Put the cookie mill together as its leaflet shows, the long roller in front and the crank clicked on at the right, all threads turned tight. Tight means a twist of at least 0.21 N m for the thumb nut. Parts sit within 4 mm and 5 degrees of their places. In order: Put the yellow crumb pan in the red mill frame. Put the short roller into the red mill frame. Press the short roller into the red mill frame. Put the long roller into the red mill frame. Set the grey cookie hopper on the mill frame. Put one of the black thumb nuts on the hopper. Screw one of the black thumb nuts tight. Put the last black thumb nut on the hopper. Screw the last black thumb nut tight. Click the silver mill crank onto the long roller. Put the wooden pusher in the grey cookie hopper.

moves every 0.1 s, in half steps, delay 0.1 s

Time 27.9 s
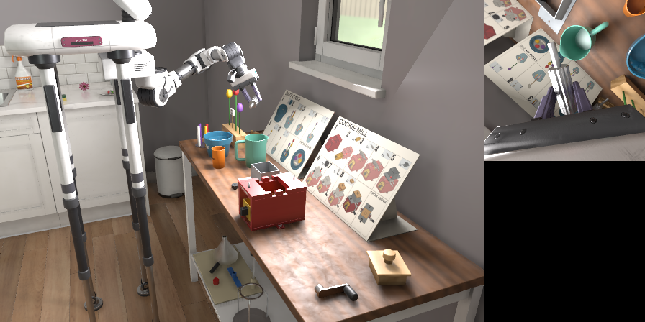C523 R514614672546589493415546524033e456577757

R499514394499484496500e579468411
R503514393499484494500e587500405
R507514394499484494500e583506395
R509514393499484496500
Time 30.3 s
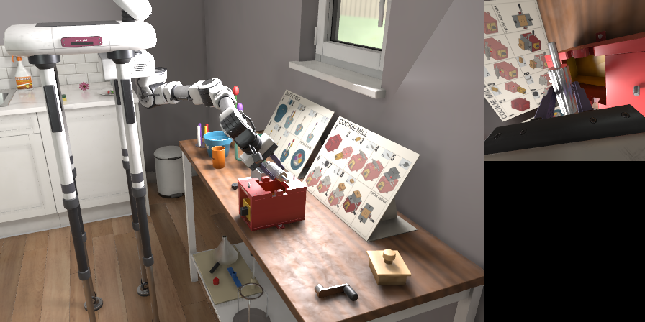C523 R527640555560577521428563473033e472591631

R500502502
R502512502
R506524501
R504526501
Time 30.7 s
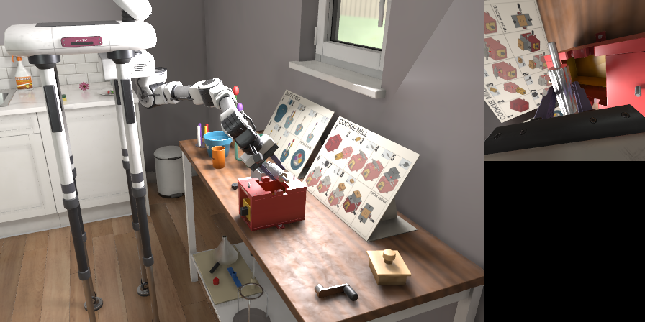C523 R528642555560578521427563472033e472592631

R502518500
R500514500
R498514500
hold
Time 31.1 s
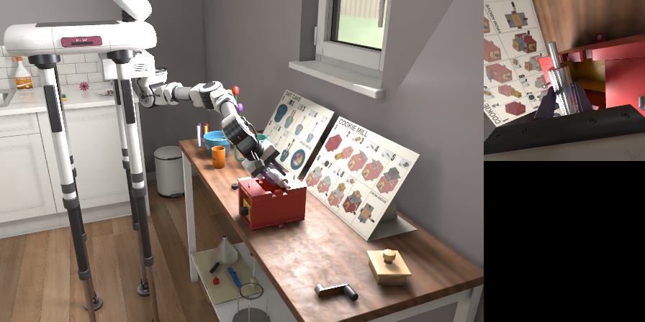C523 R528647555560578521427563472033e472594631

hold
R500498500
hold
R500500498
R500508498
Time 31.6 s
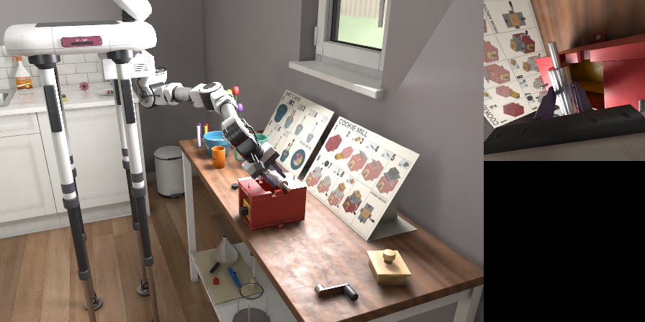C523 R529647555560578521427563472033e472594631

R498516500
R498520500
R500520500
hold
